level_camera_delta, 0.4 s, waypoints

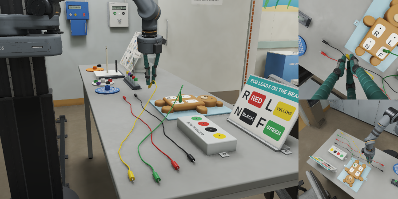R 3 269 1140, 1 98 18, 100 -2 3, 15. Base. Camera 1232, 0 30 95, 100 0 0

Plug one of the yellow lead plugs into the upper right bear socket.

R635482472453486472485
